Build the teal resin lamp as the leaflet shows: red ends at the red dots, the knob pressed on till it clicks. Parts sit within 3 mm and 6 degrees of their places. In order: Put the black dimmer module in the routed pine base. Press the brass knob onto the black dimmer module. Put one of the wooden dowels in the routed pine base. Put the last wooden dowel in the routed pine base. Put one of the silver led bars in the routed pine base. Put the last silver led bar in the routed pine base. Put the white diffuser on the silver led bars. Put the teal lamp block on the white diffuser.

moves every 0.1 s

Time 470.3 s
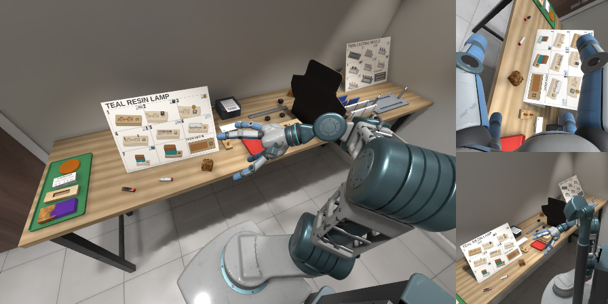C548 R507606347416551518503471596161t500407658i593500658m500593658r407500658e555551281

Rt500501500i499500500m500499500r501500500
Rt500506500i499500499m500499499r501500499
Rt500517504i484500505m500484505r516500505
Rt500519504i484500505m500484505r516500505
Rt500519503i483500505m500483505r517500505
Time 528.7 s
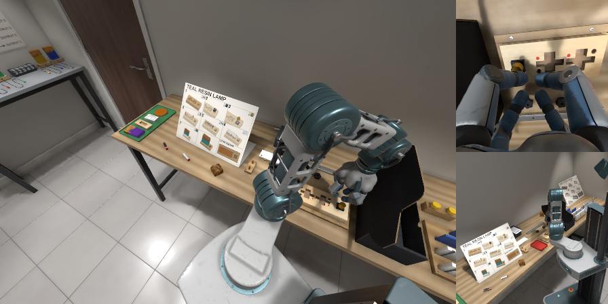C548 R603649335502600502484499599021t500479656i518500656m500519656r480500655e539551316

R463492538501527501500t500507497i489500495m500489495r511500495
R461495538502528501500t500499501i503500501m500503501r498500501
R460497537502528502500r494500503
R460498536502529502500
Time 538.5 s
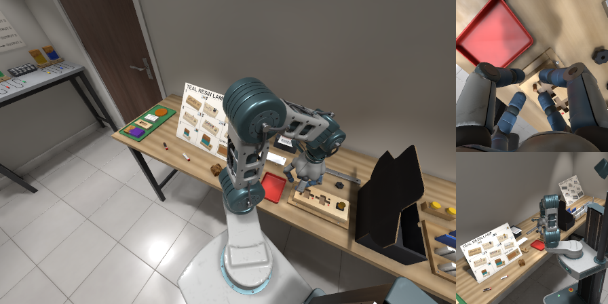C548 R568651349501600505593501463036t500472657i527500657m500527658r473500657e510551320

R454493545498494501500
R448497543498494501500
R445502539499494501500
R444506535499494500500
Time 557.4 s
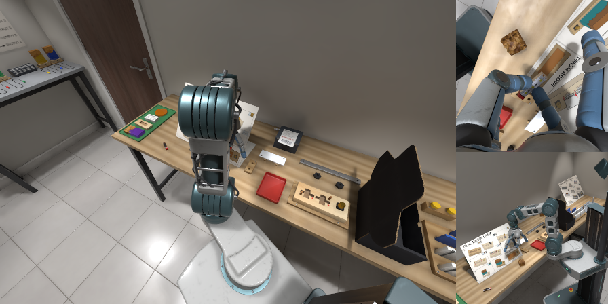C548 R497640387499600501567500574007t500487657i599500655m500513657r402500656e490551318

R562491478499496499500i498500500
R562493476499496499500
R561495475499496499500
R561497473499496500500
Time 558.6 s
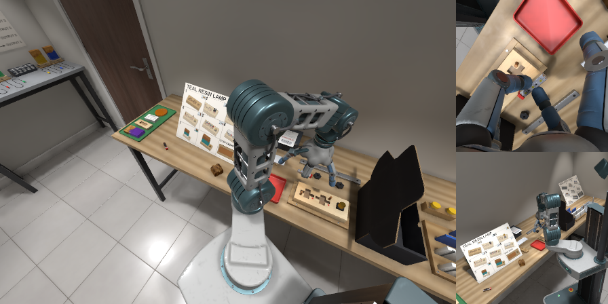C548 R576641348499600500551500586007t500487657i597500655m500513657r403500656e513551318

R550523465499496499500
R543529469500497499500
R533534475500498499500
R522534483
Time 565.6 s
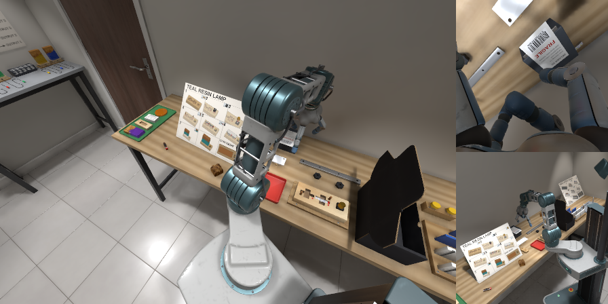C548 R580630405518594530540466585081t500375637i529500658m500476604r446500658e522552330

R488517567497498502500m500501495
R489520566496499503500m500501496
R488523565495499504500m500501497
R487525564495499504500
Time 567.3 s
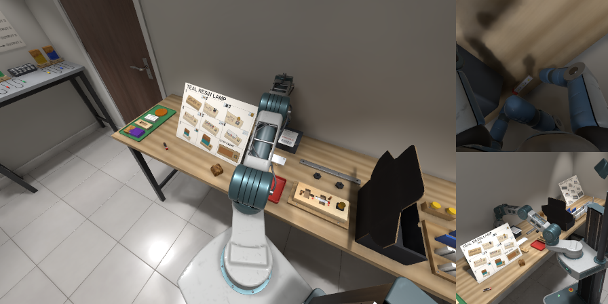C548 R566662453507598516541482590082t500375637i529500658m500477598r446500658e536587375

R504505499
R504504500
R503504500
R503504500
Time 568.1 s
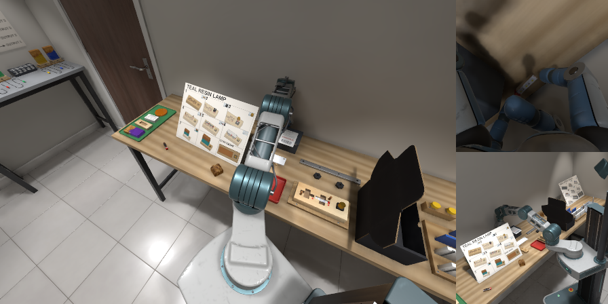C548 R568666452507598516541482590082t500375637i529500658m500477598r446500658e538589375

R504505500499500499500
R503504500
R501504501
R502505501
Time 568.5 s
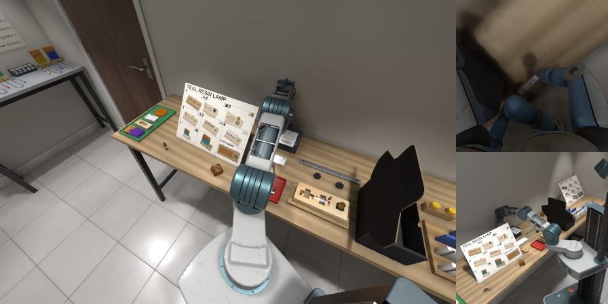C548 R570668452508598516540483590082t500375637i529500658m500477598r446500658e539590376

R502506501
R501505501
R501505501
R501505501
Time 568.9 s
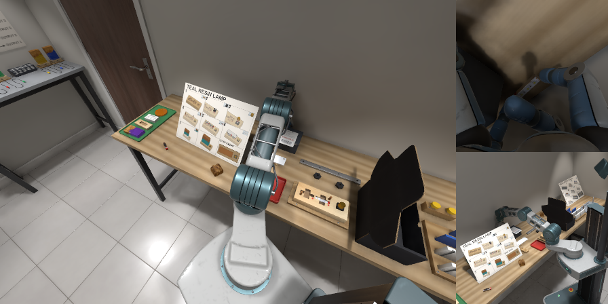C548 R570670453508598516540483590082t500375637i529500658m500477598r446500658e539592377

R501505501
R501504501
R501503500
hold
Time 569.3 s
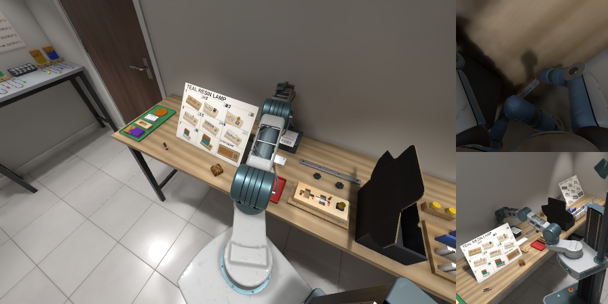C548 R571672453508598516540482590082t500375637i528500657m500477598r446500658e540593377

hold
Rr510500500
Rr506500502
Rr510500501
Rr515500497
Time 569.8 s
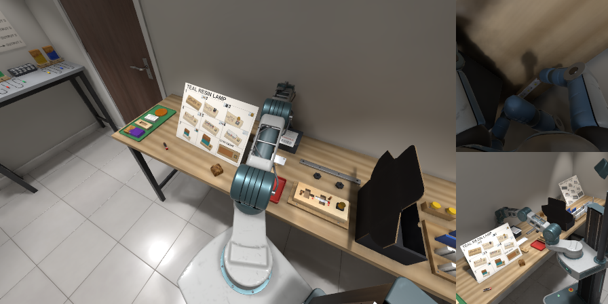C548 R571672453508598516541482590082t500375637i528500657m500477598r453500659e540593377

Ri494500501r500500499
Ri485500494r502500499
Rr506500502
Ri490500495r511500501
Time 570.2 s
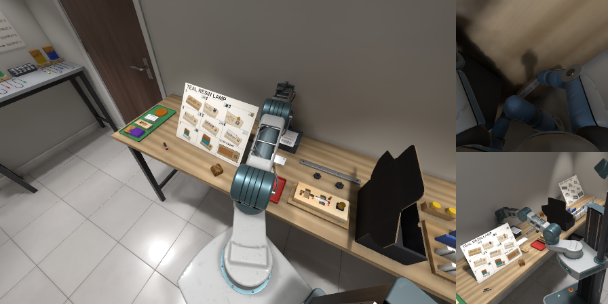C548 R571672453508598516540483590082t500375637i523500656m500477598r453500659e540593377

Ri494500497r513500500
Rr513500499
hold
Ri492500497
R499500501r512500498
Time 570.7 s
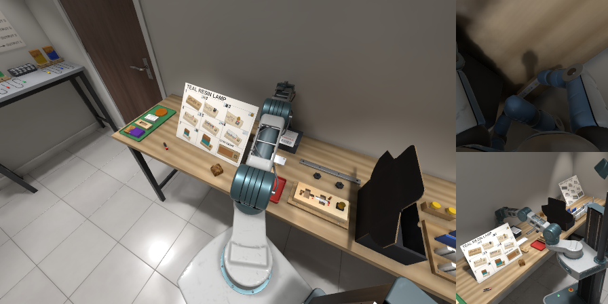C548 R571672453508598515541482590082t500375637i525500657m500477598r455500661e540593377

R497494500
R494485499
R492473497
R492465496
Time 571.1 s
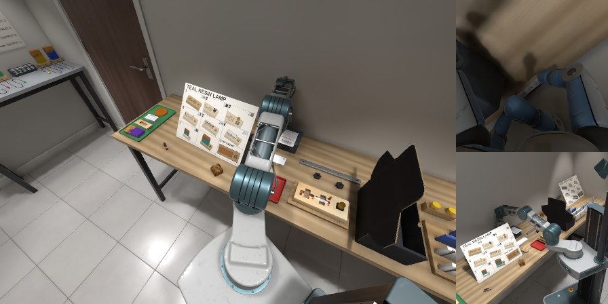C548 R569666452508598516540482590082t500375637i525500657m500477598r456500661e538589376

R496457494
R501451492
R511452485
R520460478499500501500
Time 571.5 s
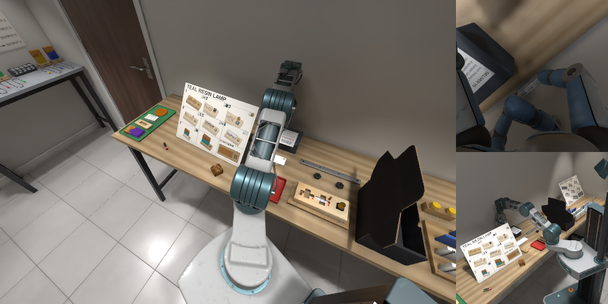C548 R571644447508598516540482590082t500375637i525500657m500477598r456500661e538581371

R528473468
R531485461498500501500
R532496457498501501500
R532505457498501501500
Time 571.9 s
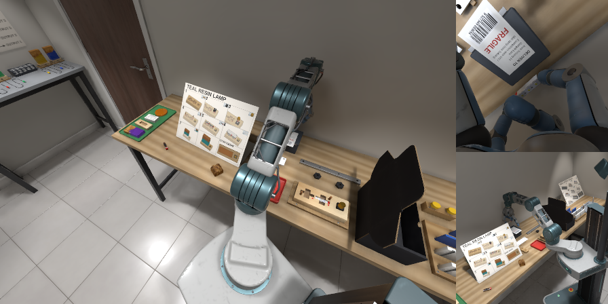C548 R584639431507599514541484590082t500375637i525500657m500477598r456500661e543571361

R533512458498501501500
R533515460
R535518462498501500500
R536521463498501501500
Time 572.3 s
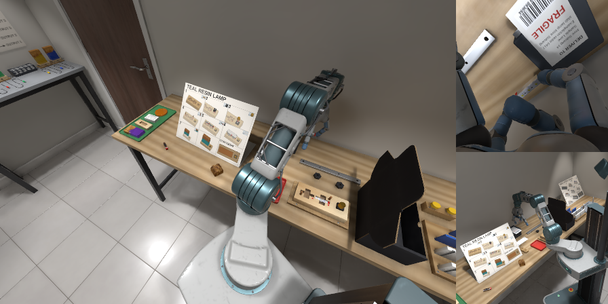C548 R599646414506599512542487590082t500375637i525500657m500477598r456500661e548567353

R536523466
R537523467499501501500
R537524468
R538525469499501500500
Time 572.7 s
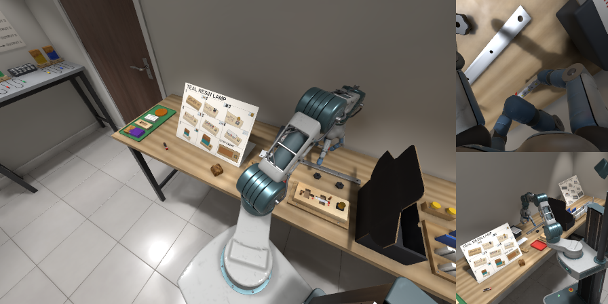C548 R613655401505599511543488589082t500375637i525500657m500477598r456500661e559569348

R536525471499501500500
R530525475
R520523483
R510519490500500500500
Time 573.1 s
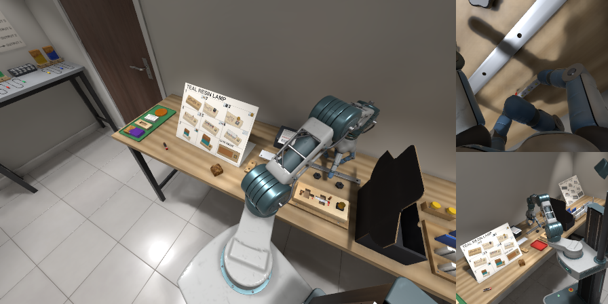C548 R626666391504599510544489589082t500375637i525500657m500477598r456500661e569574346

R504511496
hold
hold
hold
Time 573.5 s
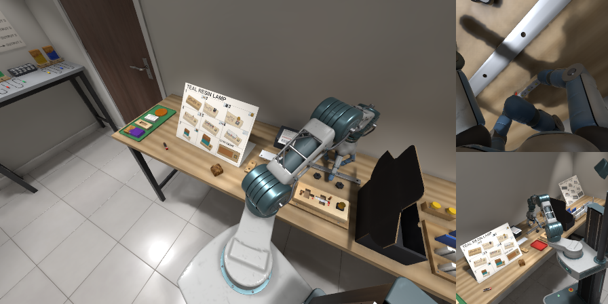C548 R627669390504599510544489589082t500375637i525500657m500477598r456500661e570575346

hold
R499502500
R499504500
R500506500
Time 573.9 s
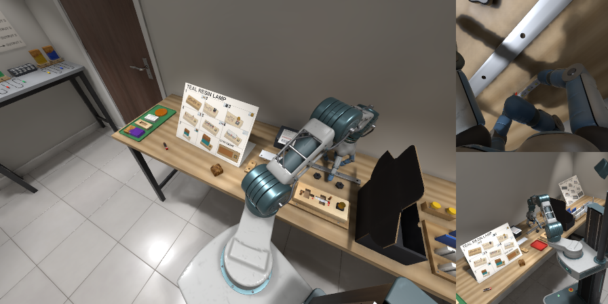C548 R627670390504599510544489589082t500375637i525500657m500477598r456500661e570576346

R500505500
R500503500
hold
hold
hold
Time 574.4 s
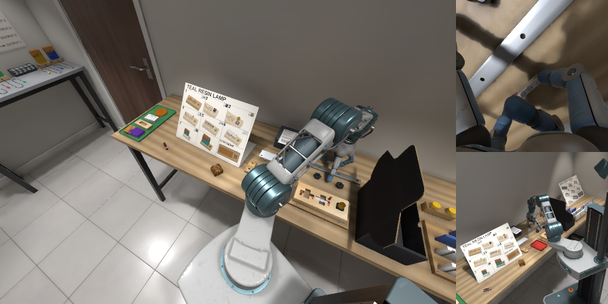C548 R627671390504599510544489589082t500375637i525500657m500477598r456500661e571576346

Rt500513511i508500500m500504511r484500501
Rt500522516i516500504m500505513
Rt500525516m500505512r484500501
Rt500527514i516500503m500503509r483500499
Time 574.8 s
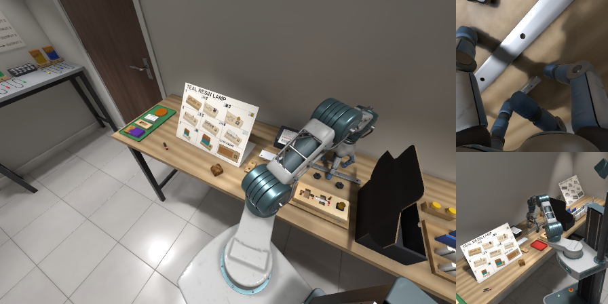C548 R627671390504599510544489589067t500395652i537500660m500481609r442500662e571576346

Rt500526510i516500502m500502507r483500498
Rt500526507i516500501m500501506r483500498
R500501500500500500500t500528506i516500501m500501506r484500497
Rt500530504i517500500m500501505r484500496
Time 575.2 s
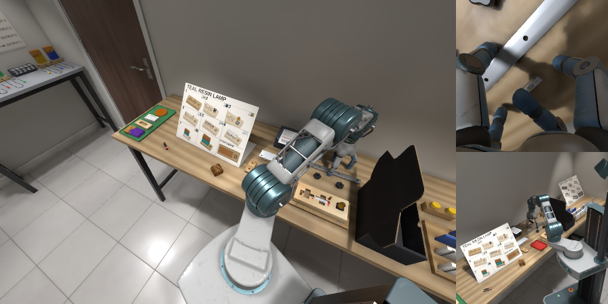C548 R627670389504600508544491589040t500424662i557500662m500482618r421500659e571576346

Rt500530502i517500499m500501505r484500495
Rt500524500i517500498m500501505r484500494
Ri517500497m500501505r484500494
R501504503i516500496m500501505r485500493
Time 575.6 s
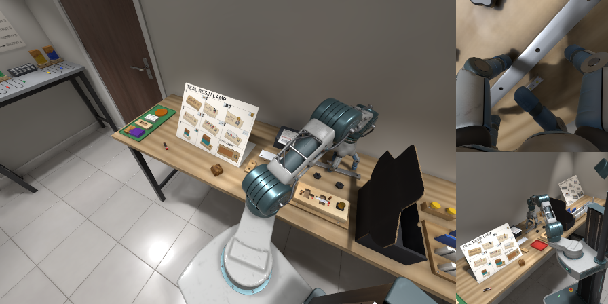C548 R627670389503600508544492589019t500445663i575500660m500483623r404500654e571576347

Rt500509499i516500496m500501505r486500493
R501502503t500508500i516500495m500502505r488500493
R501497503i516500494m500502505r491500495
R501490502501500500500t500505500i516500493m500502505r493500496
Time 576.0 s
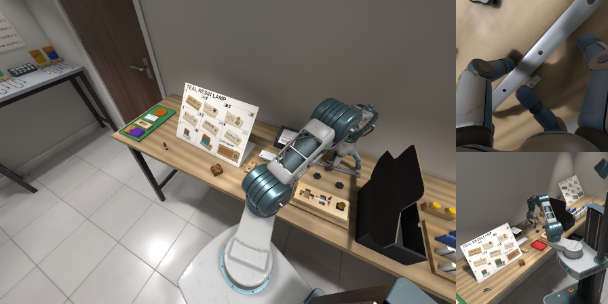C548 R627669390504600509544491589015t500452663i596500654m500485630r388500646e571576346

R503485500498499501500i515500492m500502505r495500497
R506485499494497502500i514500492m500502505r495500497
R506490499494497503500i511500494m500502505r494500496
R504494499495498502500i508500496r494500496
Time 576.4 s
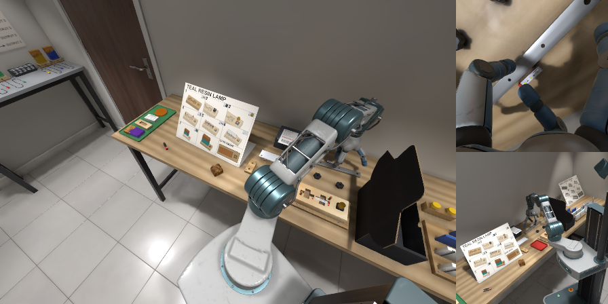C548 R629664389500600502541498591015t500454662i612500645m500488636r382500642e573578347

R502496499497499501500i506500497r494500496
Ri506500496r495500496
Ri506500496
Ri506500496
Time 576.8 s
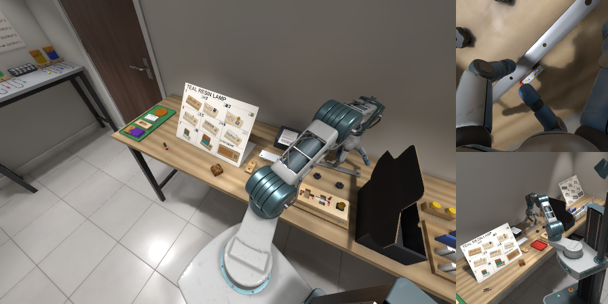C548 R629663389500600500541500591016t500454662i619500641m500488637r376500638e574579348

Rt500528492i505500497m500506507
Rt500525495i504500497m500512510
Rt500521496m500512510
Rt500506499m500513509
